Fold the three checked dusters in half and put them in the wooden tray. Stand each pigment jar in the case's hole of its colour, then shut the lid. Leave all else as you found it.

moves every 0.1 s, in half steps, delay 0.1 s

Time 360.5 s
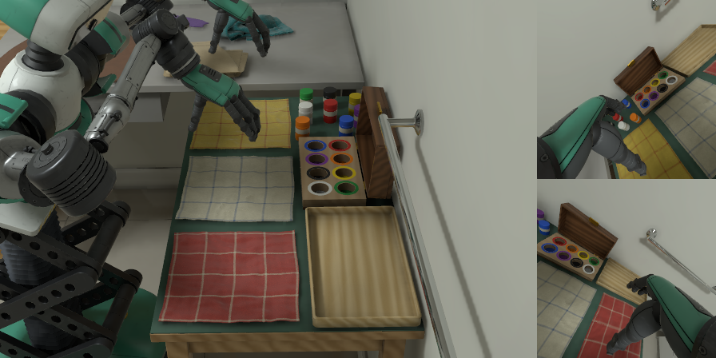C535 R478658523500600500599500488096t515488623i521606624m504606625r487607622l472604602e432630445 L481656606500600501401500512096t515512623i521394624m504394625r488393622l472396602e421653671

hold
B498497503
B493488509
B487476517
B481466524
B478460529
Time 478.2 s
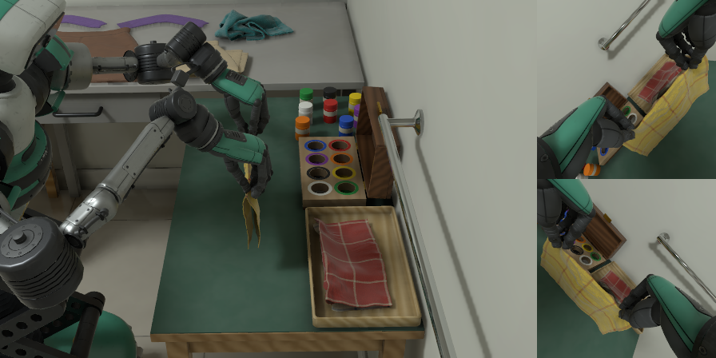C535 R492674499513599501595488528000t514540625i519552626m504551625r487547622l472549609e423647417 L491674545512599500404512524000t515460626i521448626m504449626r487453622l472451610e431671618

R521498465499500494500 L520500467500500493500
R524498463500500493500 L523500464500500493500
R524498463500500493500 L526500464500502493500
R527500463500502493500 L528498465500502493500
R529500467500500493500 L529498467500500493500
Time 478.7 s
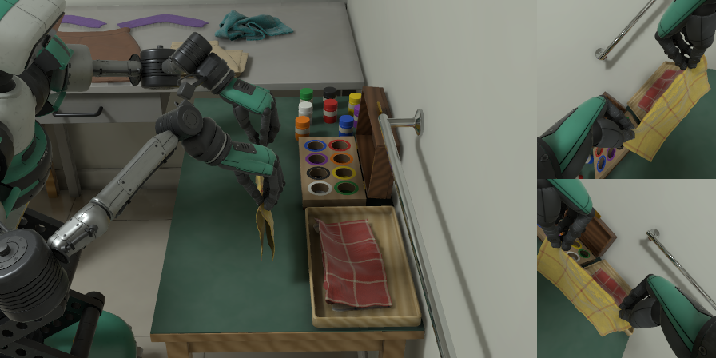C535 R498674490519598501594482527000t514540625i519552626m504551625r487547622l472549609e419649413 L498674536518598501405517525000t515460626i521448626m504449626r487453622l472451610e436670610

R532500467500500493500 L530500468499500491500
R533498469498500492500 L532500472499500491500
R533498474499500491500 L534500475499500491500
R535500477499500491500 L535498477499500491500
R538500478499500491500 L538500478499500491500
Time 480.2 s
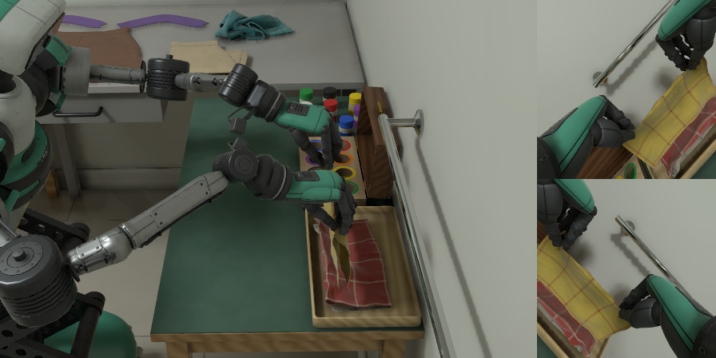C535 R531675475540591501588461528000t514540625i519552626m504551625r487547622l472549609e423652416 L530675521540592501411539525000t515461626i521448626m504449626r487453622l472451610e442667592

R544510500500500488500 L546510499500500488500
R544514500500500488500 L546514499500500488500
R544516500500500488500 L545514502500500488500
R542516501500500488500 L542516501500500488500
R542514501499502491500 L540516502498500489500
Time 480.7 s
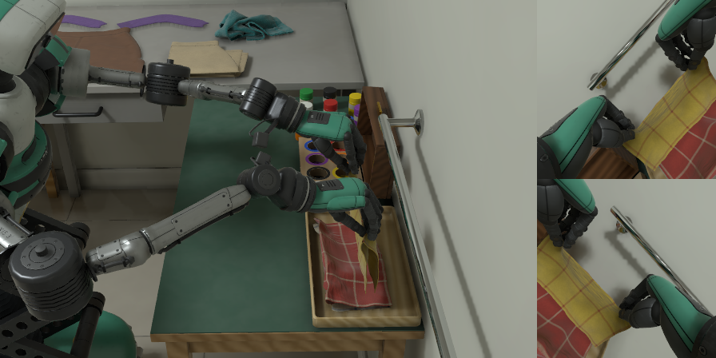C535 R543678475549587501584453528000t514540625i519552626m504551625r487547622l472549609e427655421 L542678521548587501415547525000t515461626i521449626m504449626r487453622l472451610e442668587

R540514502500500493500 L539516500499500491500
R536512502500500493500 L538514501500500493500
R532514500 L535512500
R528512500500500496500 L530510499500500496500
R523510500500500496500 L525510499
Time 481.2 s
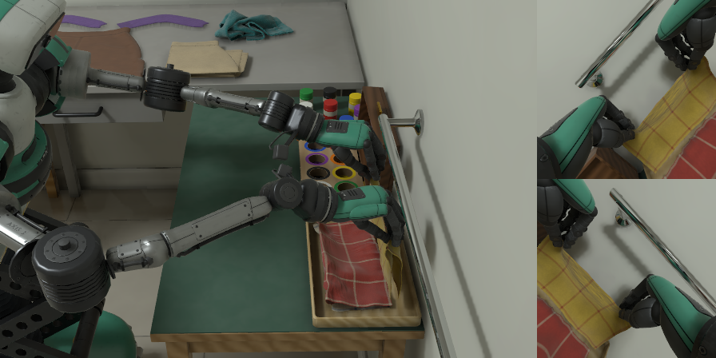C535 R552682475553585501581449527000t514540625i519552626m504551625r487547622l472549609e432658427 L552682521553585501418551525000t515461626i521449626m504449626r487453622l472451610e443668581

R521508500 L520510502
R517506502 L514506501501500497500
R512504500 L510504501
L507502500499500498500
R502500499
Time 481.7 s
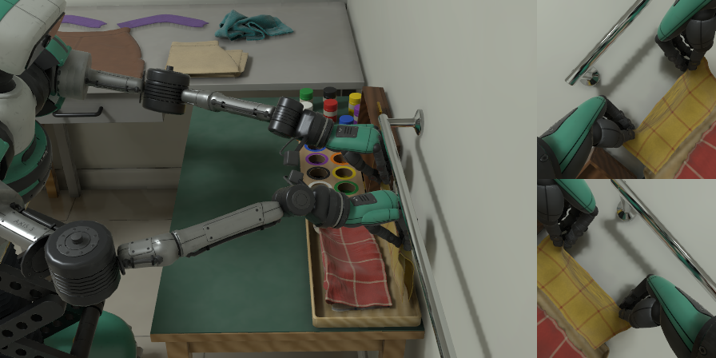C535 R556684475554584501581448527000t514540625i519552626m504551625r487547622l472549609e434658431 L556684521554584501418552525000t515461626i521449626m504449626r487453622l472451610e443667578

hold
hold
hold
hold
hold
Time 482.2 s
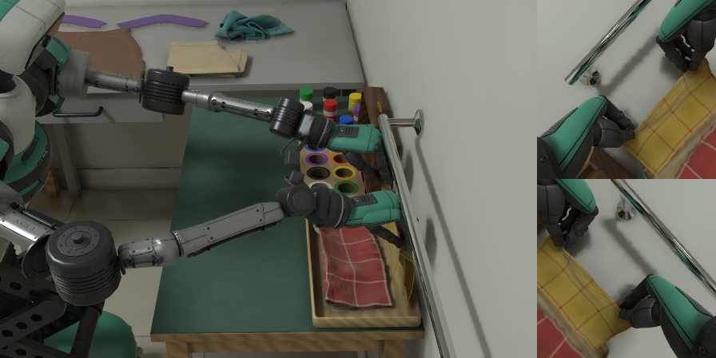C535 R557684475554584501581448527000t514540625i519552626m504551625r487547622l472549609e434658431 L556684521554584501419553524000t515461626i521449626m504449626r487453622l472451610e443667577

R498496501
hold
hold
R499498498
hold
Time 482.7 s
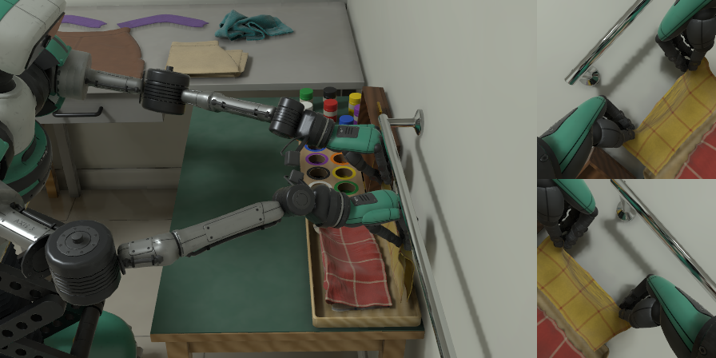C535 R556684475554584501581448527000t514540625i519552626m504551625r487547622l472549609e434658431 L556684521554584501418553524000t515461626i521449626m504449626r487453622l472451610e443667577

hold
hold
hold
R500502500 L498502501
R500504500 L498504501
R497508499 L500510500
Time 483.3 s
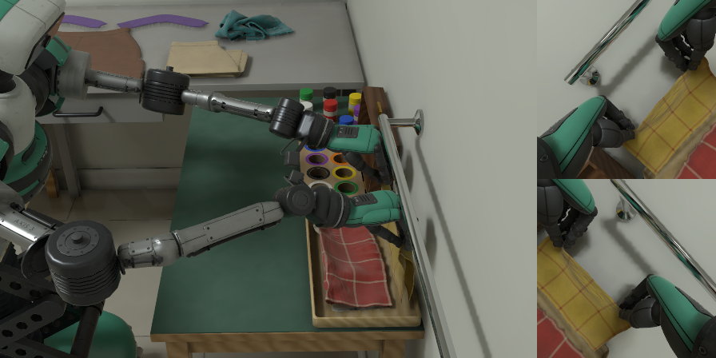C535 R556684475554584501581448527000t514540625i519552626m504551625r487547622l472549609e434658431 L556685521554584501418553524000t515461626i521449626m504449626r487453622l472451610e443668578

R496512498 L499512498e499500503
R496516498 L496516498
R496520498 L495516499
R490520499 L490520499
R486518499 L486518499
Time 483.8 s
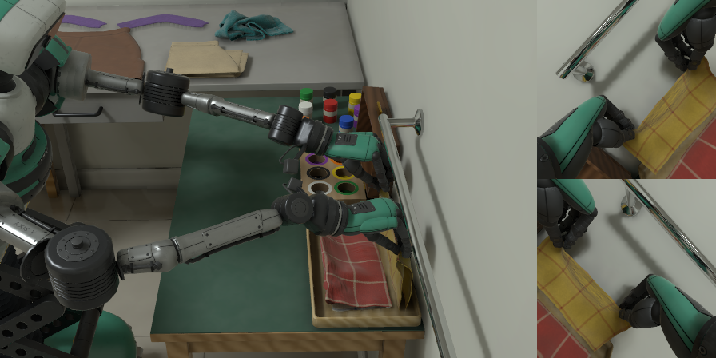C535 R555689474554584501581448527000t514540625i519552626m504551625r487547622l472549609e433661429 L555689520554584501418553524000t515461626i521449626m504449626r487453622l472451610e442669578

R478516499 L479516500501500502500
R476518498499500503500 L475516501500500504500
R477518500 L475516501
R478518501499500503500 L478518501
R477520500 L478520501499500503500
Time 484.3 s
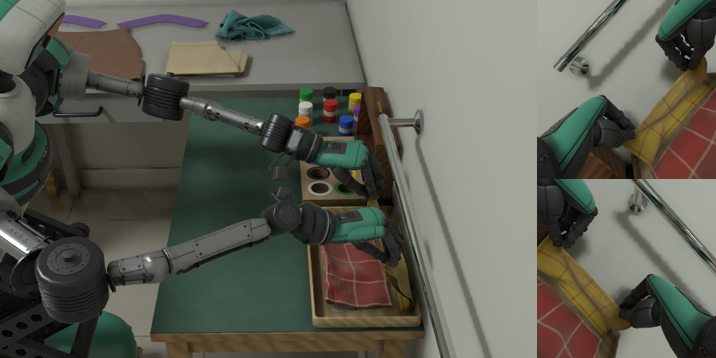C535 R550694474553585500582449527000t514540625i519552626m504551625r487547622l472549609e430663426 L549694520553585501418551525000t515461626i521449626m504449626r487453622l472451610e441674583

R477518500501500502500 L478518501
R478516499502500503500 L477518500
R478516499500500504500 L477516500501500502500
R477518500 L478518501500500504500
R477518500499500503500 L479516500500500504500
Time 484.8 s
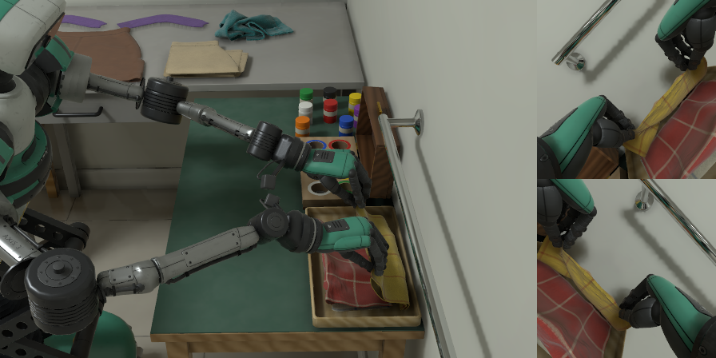C535 R544699474551586501583451527000t514540625i519552626m504551625r487547622l472549609e427665422 L543699520551586501416549524000t515461626i521449626m504449626r487453622l472451610e440678587

R478518499500500504500 L479516500500500504500
R478516499500500504500 L477518500500500504500e496504514
R477518500500500504500 L478518501500500504500
R477516500500500504500 L478516501500502504500
R478516499499500505500 L478516501500502507500
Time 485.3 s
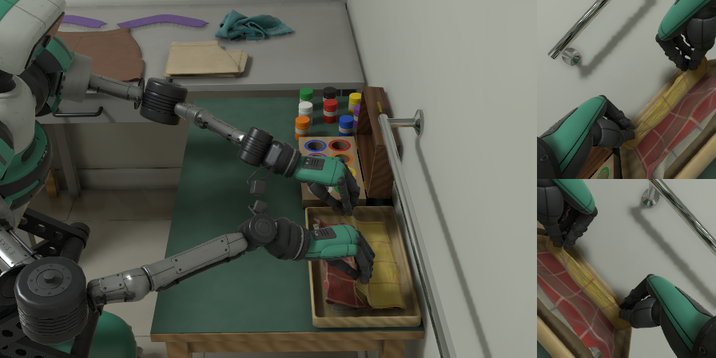C535 R538703474548588501585454527000t514540625i519552626m504551625r487547622l472549609e424666419 L537704520548588501415546525000t515461626i521449626m504449626r487453622l472451610e438680590

R478514499499500505500 L478514501
R478512499500500504500 L479512500500500504500
R479510500 L479510500
R484508500501500502500 L484506500
R486506499499500503500 L487506501499500503500
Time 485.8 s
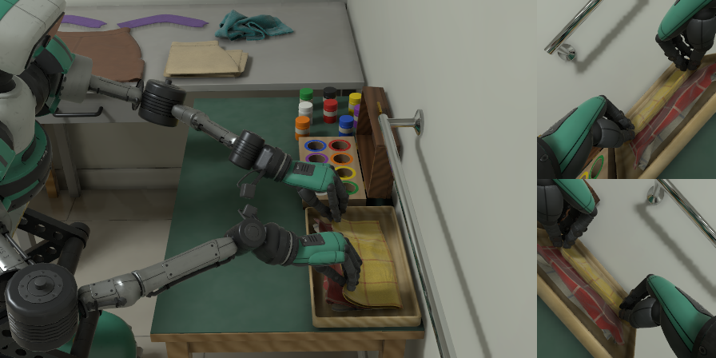C535 R533707474545589501586457527000t514540625i519552626m504551625r487547622l472549609e421667417 L532707520545589501413543525000t515460626i521449626m504449626r487453622l472451610e437683592

R490504499 L489504502
R493502500 L494502501
hold
hold
hold
R500502500501500502500 L497500499
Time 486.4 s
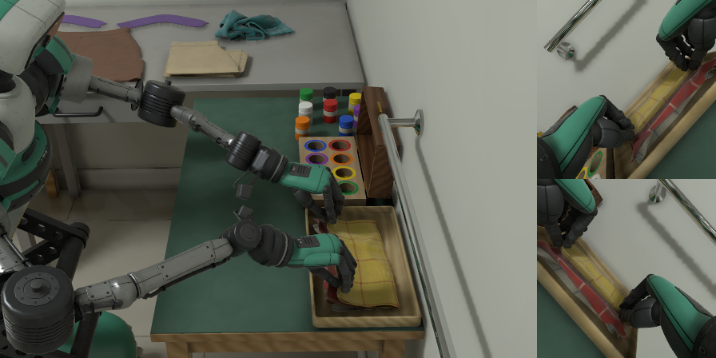C535 R531708474544590500586458527000t514540625i519552626m504551625r487547622l472549609e421667416 L531708520544590500413542525000t515460626i521449626m504449626r487453622l472451610e437683593

R497504499 L497504499501500502500
R497504499499500503500 L496506500
R497504499 L498504501501500502500
L498502501
hold
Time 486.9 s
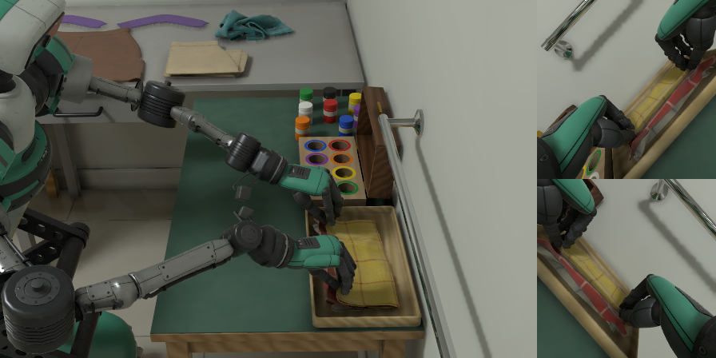C535 R531709474542591500587459527000t514540625i519552626m504551625r487547622l472549609e421667416 L530709520542591501412541525000t515460626i521448626m504449626r487453622l472451610e436683593

hold
Rt503523491i501487495m500495498r500501500 Lt502476490i499513494m500505497r500499500
Rt502512495i501494497m500500498r500505500l500504500 Lt501487494i499506497m500501498r500495500l499495500
Rt501501499i502504500m500505500r500508500l500507500 Lt500499498i499497499m500495499r500492500l500492500
Rt500496499i501506500m500506500r500508500l500508500 Lt499504499i498495499m500494500r500492500l500491500
Rt500495500i501504499m500506501r500507500l499507500 Lt499505499i499495499m500494500r500493500
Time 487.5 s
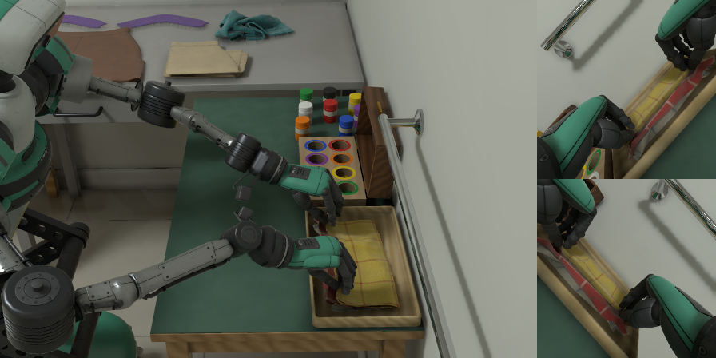C535 R531709474542591500587459527000t515541624i521555626m504554625r487552622l472554609e421667416 L530709520542591501412541525000t515460624i521446626m504447625r487447622l472445610e436683593

Rm500503500l500505500 Lm500496501l501496500
Rt500498500 Lt500502500i500499500m500499500
hold
R498498501501500502500t500497500i500503500m500503500r500503500l500503500 L500498500499500503500t500502501i500498501m500498500r500497500l500497500
R498496501501500506500 L498496501500500507500
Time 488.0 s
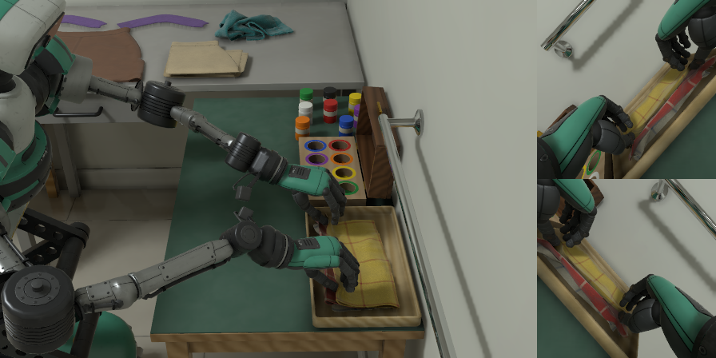C535 R531709474542591500587459527007t515536624i521558625m504558625r487558621l472561609e421667416 L530709520542591501412540525008t515465624i521442625m504442625r487442622l473440610e436683593

R498494501501500509500t500495500i500505500m500505500r500506500l500505500 L497492499501500509500t500505500i500495500m500495500r500494500l500495500
R498492501499500510500 L497492499501500509500m500496500
R497490499499500510500t500495500i500505500m500505500r500505500l500505500 L498492501499500510500t500504500i500496500m500496500l500496500
R497488499501500509500t500496500i500504500r500504500l500504500 L498488501499500510500t500505500i500495500m500496500r500496500l500496500
R497484499501500509500t500495500i500505500m500505500r500505500l500505500 L496484500501500509500t500505500i500495500m500495500r500496500l500495500
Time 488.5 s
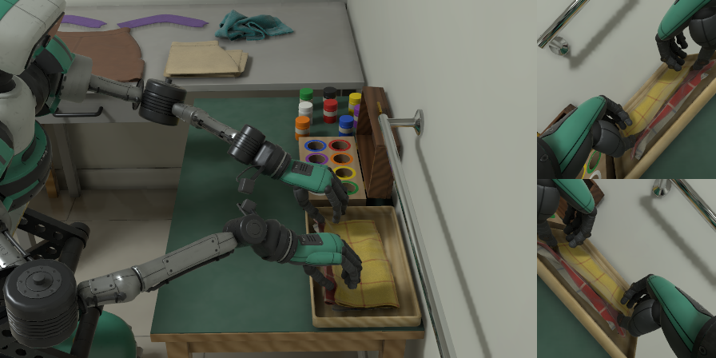C535 R530707474534594500590467527021t515529624i521565625m504565625r487565621l472567609e422664417 L529707520534594500409533525019t515470624i521436625m504436625r487435622l473433610e438681592

R496482500499500510500t500496500i500504500m500504500r500504500l500504500 L496482500501500509500t500505500i500495500m500495500r500495500l500495500
R493478500499500510500t500495500i500505500m500505500r500504500l500505500 L494480501501500509500
R491474501501500509500t501496500r500504500 L491474501499500510500t500504500i500496500m500496500r501496500l500496500
R487470501502500511500t501495500i500504500m500504500r500505500l500505500 L486470499500500512500t501504500i500496500m500496500r501496500l500496500
R484466500501500513500t500496500i500504500m500504500 L483468498501500513500t501505500i500495500m500495500r500495500l500495500
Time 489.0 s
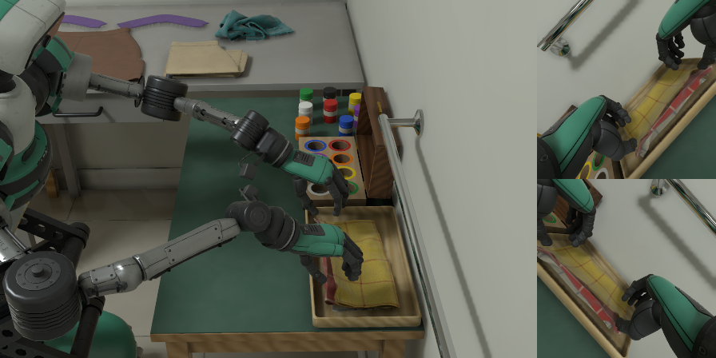C535 R528701474526597500593475527033t515523624i521571625m504571625r487572622l472574609e423661417 L527702520525597500406525525032t515477624i521429625m504429625r488429622l473427610e439678591

R467464496499500514500t500495500i500505500m500505500r500504500l501505500 L478464510500498512500t500504500
R444462491500500512500r500503500 L475458528500494507500t500505500i500496500m500496500r500496500l500496500e502482527
R427462487499500510500t500495500i500504500m500504500r500504500l500504500 L474456543499492505500t500504500i500496500m500496500r500496500l500496500
R423462487501500509500e457476465 L475458545499492505500t500504500m500496500
R427464487502500511500t500496500i500504500m500504500r500504500l500504500 L476460542499492505500t500504500i500496500m500496500r500496500l500496499
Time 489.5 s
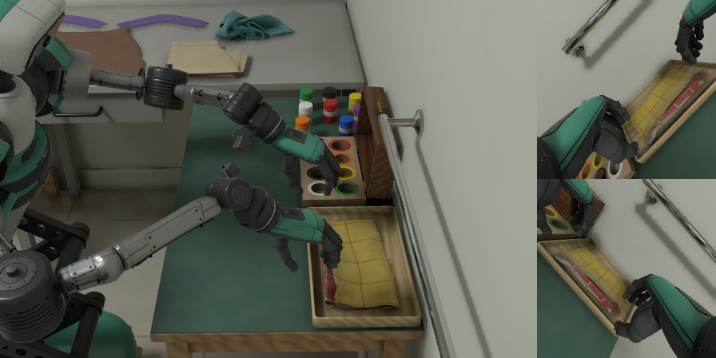C535 R513692472516599500595484527046t515517624i521577625m504577625r487578622l472580610e416655411 L520691527518598500404518520045t515483624i521423625m504423625r487423622l473421610e439674597

R432466486501500509500 L477462539499494505500
R435470487499500510500t500497500i500503500m500503500r500504500l500503500 L478466538499494505500t500504500i500496500m500497500r500496500l500496500
R438470490499500510500 L480466537500494504500
R441472490501500509500t500497500i500503500m500503500r500503500l500503500 L481468534500494504500t500503500i500497500m500497500r500497500l500497500
R446472490500500507500 L481470532500494504500t500502500
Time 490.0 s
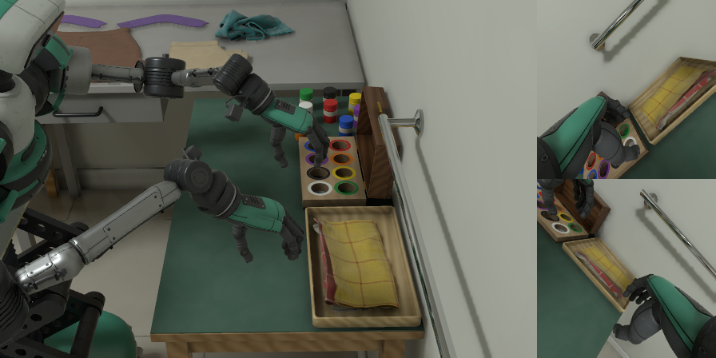C535 R496684468509600500596492527053t515513624i521581625m504581625r487582622l472584610e406652405 L514682537515599500402514514054t515487624i521419625m504419625r487418622l473416609e438671604

R450476490500500507500t500497500i500503500m500503500r500502500l500503500 L482474529499494503500t500503500i500498500m500497500r500498500l500498500
R454482492500500507500 L485480525499496503500i500498500r500498500
R458488492501500506500t500497500i500502500m500502500r500502500 L486488524499496503500t500503500i500498500m500498500r500498500l500498500
R461494493501500506500l500501500 L488494523499496503500r500498500
R465498495500500504500i500502500m500502500r500502500 L488498519499496503500i500498500m500498500r500498500
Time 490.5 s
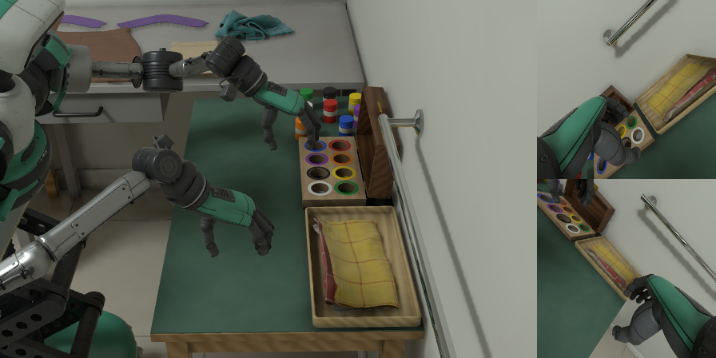C535 R484680466503600500596497527060t515509624i521584625m504584625r487585622l472587610e398651401 L510678543512599500401512510060t515491624i521416625m504416625r487415622l472413609e436670608

R469498495500500504500 L489498518l500499500
R474498495500500504500t500499500r500502500l501501500 L490500515501498502500t500501500l500499500
R479500496r500501500 L492500514501498502500i500499500r500499500
R485500497499500503500 L494500510499498503500
R487500498 L497500506
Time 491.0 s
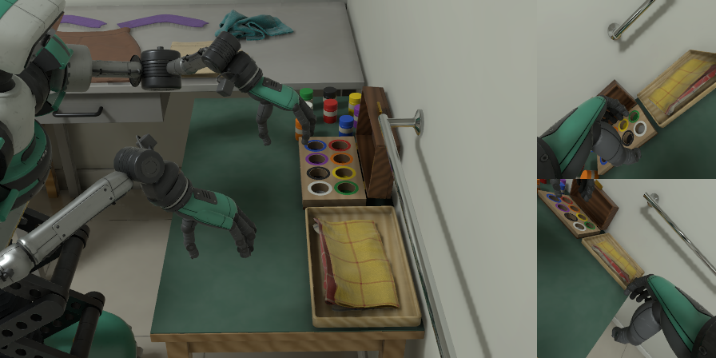C535 R477680465501600500596499527063t515508624i521586625m504586625r487587622l473589609e394651400 L508678547511599500401511508063t515492624i521414626m504414625r487413622l472412609e435671611

L498500504
hold
hold
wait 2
B500501500
B502508500
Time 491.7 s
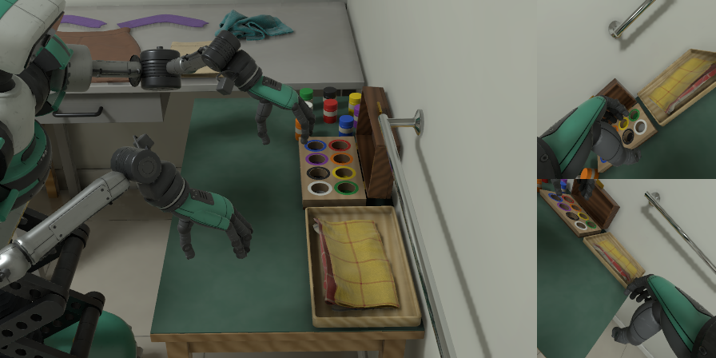C535 R477680465500600500596500527063t515508624i521586625m504586625r487587622l473589609e393651400 L508678548510599500401510508063t515492624i521414626m504414625r487413622l472412609e435671612

B505520500
B509535500
B513547500
B515556500
B515559500
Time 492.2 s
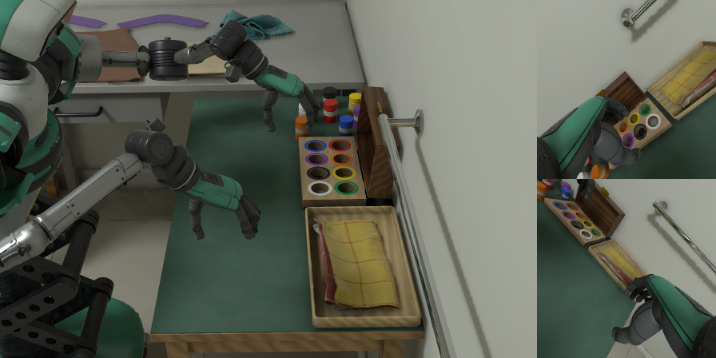C535 R481680484500600500596500527063t515508624i521586625m504586625r487587622l473589609e398651419 L513678567510599500401510507063t515492624i521414626m504414625r487413622l472412609e440671631

B514558500
B513552500
B511542500
B508529501
B504515501
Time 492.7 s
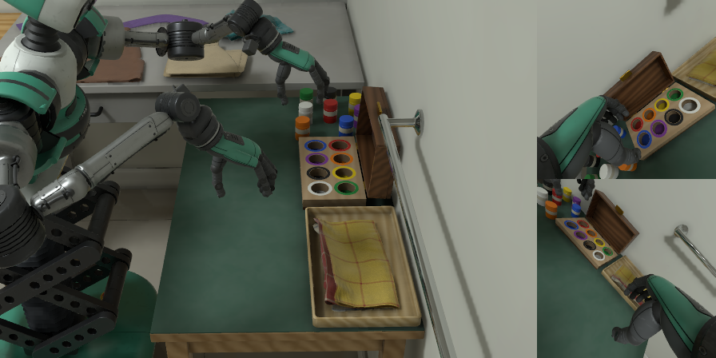C535 R487680510500600499596500527063t515508624i521586625m504586625r487587622l473589609e404651444 L519678593510599499401510507063t515492624i521414626m504414625r487413622l472412609e445671656

hold
hold
hold
hold
hold
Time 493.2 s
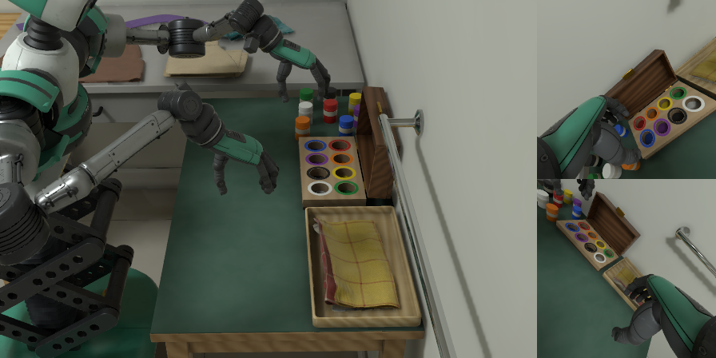C535 R487680509500600500596500527063t515508624i521586625m504586625r487587622l473589609e404651444 L518678593510599500401510507063t515492624i521414626m504414625r487413622l472412609e445671656

hold
hold
hold
Lt500502500i500498500m500499500
Lt500506501i501493501m500495501r500510498l500503501
Lt500513500i502489501m501488501r501529487l503523500
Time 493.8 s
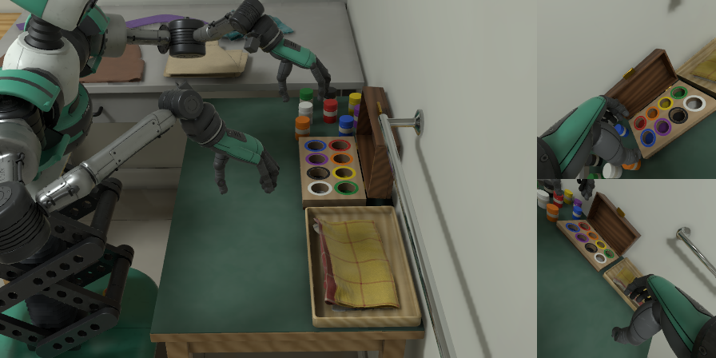C535 R488680510500600500596500527063t515508624i521586625m504586625r487587622l473589609e405651445 L519678593510599500401510507064t515493624i521413626m504414625r487413622l472412609e445671657

Lt500517499i503484499m502483500r502544464l507546483
Lt501514498m502484499r502536451l507546458
Li501492498r501518463l502526455
Lr501504482l501506469
Ll501498489
